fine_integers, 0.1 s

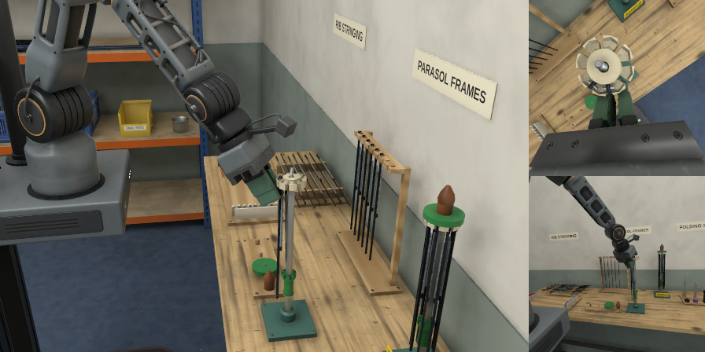R 449 -291 265, 47 -27 -84, -49 -87 1, 8. Camera 296 -1070 654, 17 90 -41, 98 -18 0
44919,-29081,26482,27860,-7305,8138,779

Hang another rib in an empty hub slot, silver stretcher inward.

44917,-29085,26480,27864,-7302,8136,889
